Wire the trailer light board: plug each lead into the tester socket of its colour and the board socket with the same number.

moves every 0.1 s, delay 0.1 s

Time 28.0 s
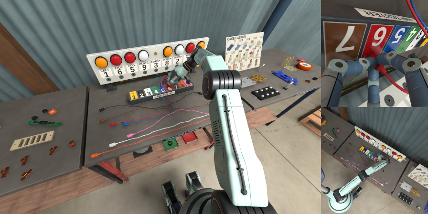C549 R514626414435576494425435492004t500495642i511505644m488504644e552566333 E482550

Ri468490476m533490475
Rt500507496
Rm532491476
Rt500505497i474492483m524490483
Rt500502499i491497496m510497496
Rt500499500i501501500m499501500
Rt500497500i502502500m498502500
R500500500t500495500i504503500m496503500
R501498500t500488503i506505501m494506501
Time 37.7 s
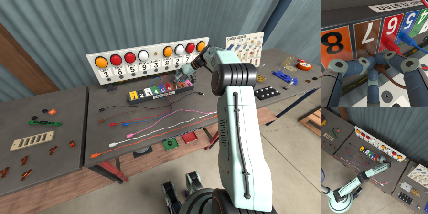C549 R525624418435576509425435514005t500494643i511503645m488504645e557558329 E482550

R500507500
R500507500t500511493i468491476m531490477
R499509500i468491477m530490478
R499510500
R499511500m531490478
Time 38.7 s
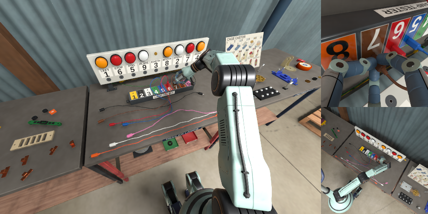C549 R525627419434575510426434513004t500496641i511505645m488506645e557559330 E482550

hold
R499506500m528485479
R499503500
R499500500t500513491
R499498500
hold
R499499500i472487479m528487479
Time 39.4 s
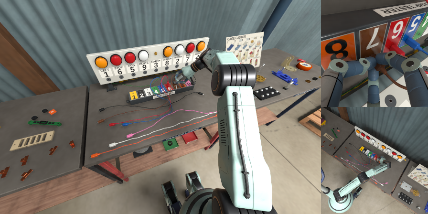C549 R525627418435575509426434513004t500494642i511503645m488504645e557558329 E482550

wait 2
Rt500508495i485493491m515493491
R499500500t500501500i499500500m501500500
Rt500498500i502501500m498501500
R500499500t500496500i503502500m497502500
R501498500t500490501i506505500m494505500
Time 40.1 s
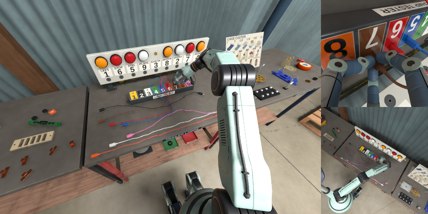C549 R525626418435575509426434513011t500491643i514505645m485505645e557558329 E482550

R502496500t500487503i507507501m494507501
R505491498499504501500i505505501m496505501
R507486496497509502500t500494502i502503501m499502501
R505480493495513503500
R501476489494518504500
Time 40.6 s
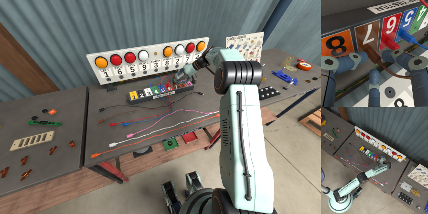C549 R527619416434574515431433528029t500478646i520511647m480511647e558552325 E482550

R493476485493522505500i500501500
R484478481492525506500m500501500
R475482479492526507500
R468487477493526507500
R464491475493525507500t500499501
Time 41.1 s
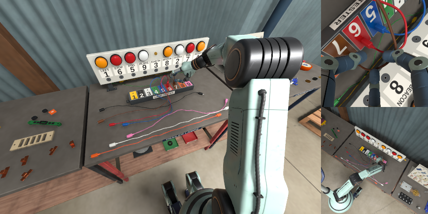C549 R516609406438569536462433563029t500478646i520511646m480512647e551531307 E482550

R460493474493526507500
R457496473493526507500
R454498472493525508500
R453500471493524508500
R453503470492524508500
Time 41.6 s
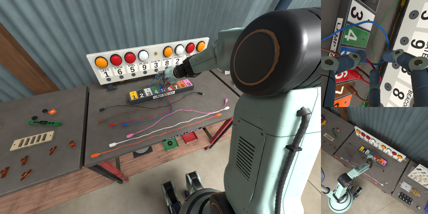C549 R493608391450567554506440580030t500477647i520511646m480512647e542519288 E482550

R452506470492524508500
R452509471493524508500
R452512471493523508500
R453515471493522507500
R453516472494522506500
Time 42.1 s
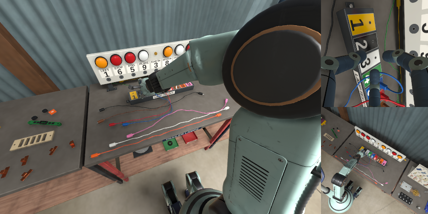C549 R468614375466570563548455575030t500477647i520511646m480512647e533517282 E482550

R454516473495523506500
R458517474496523505500
R462515477497523504500
R471512483499520504500
R481508489500517503500
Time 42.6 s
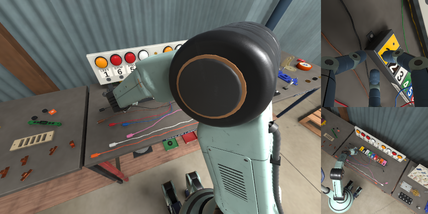C549 R449622363488571569578464551030t500477647i520511646m480512647e517524284 E482550

R489505493500513502500
R494503497501509501500
R497501499501505501500
hold
hold
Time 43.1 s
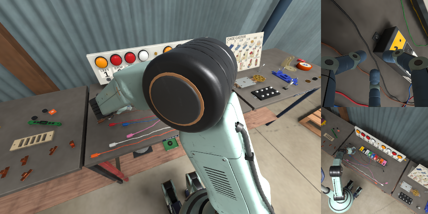C549 R447623361495571571584465541030t500477647i520511646m480512647e511527285 E482550

hold
B501501500
B506505500
B513511501
B520518501
B526524502
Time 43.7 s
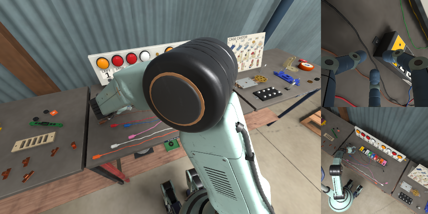C549 R447623361495571571584465541030t500477647i520511646m480512647e512527284 E482550

B531528502
B535531502
B537533502
B539535503
R500500500 B539536503
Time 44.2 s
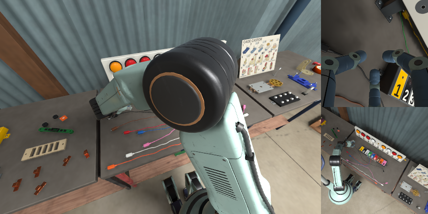C549 R447623361495571571584465541030t500477647i520511646m480512647e511527285 E482550

B539535502
B537533502
B534531502
B530527502
B525522501
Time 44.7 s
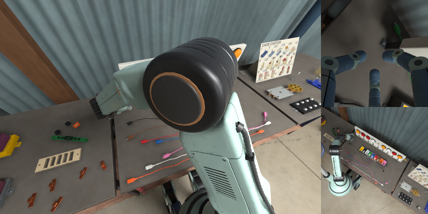C549 R447623361495571570584465541030t500477647i520511646m480512647e512526284 E482550

B519517501
B512511501
B505505501
hold
hold
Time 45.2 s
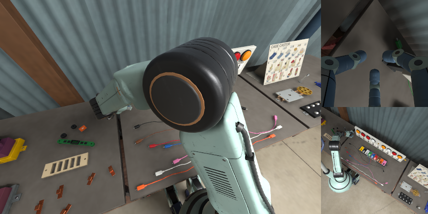C549 R447623361495571571584465541030t500477647i520511646m480512647e511527285 E482550

hold
hold
hold
hold
R500501505500505500500t500495500i504502500m496502500
R499502510501510500500
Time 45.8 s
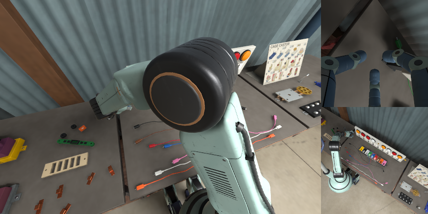C549 R447623362497571571585465539032t500476647i520512646m479512647e510527285 E482550

R498505516501516499500
R498506520501520498500i502501500
R499508525501523498500
R500509528501526498500
R505508528501527499500
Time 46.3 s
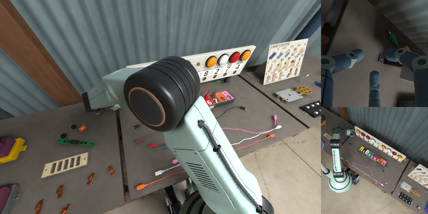C549 R447626372522570568592462509039t500472647i524514647m476514647e497542293 E482550

R510505527501527499500
R516500525502526500500
R519498523503523500500
R519499523503519500500
R516503522503514500500
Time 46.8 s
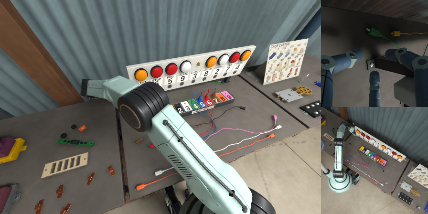C549 R455627385551568552586462465040t500472647i524514647m476514647e489563304 E482550

R512506519502509500500
R508507515501504500500
R503505508
hold
R500500500
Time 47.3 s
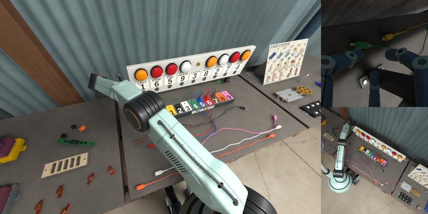C549 R459630393557567547581463455040t500472647i524514647m476514647e488571308 E482550

hold
R500501502
R501504508
R503507515
R503509520500501500500
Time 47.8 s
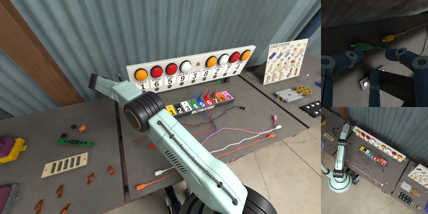C549 R460631395557567547581463455040t500472647i524514647m476514647e488576310 E482550

R503510519
R503511512
R503510506
R502508502
R501506501
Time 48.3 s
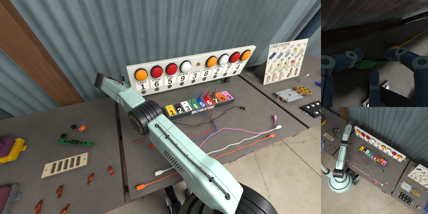C549 R461636402557567547581463454040t500472647i524514647m476514647e488587313 E482550

hold
R500501500
hold
hold
Rt500506500i496498500m505497500
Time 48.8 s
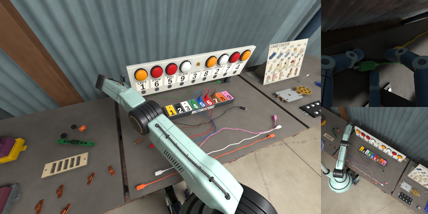C549 R461637402557567547581463454039t500472647i524514647m476514647e488587313 E482550

R499501500
R499502499t500506500i496498500
Rt500504500i496497500m504498500
Rt500504498i495497498m505497498
R499501500t500511495i488493494m513492493
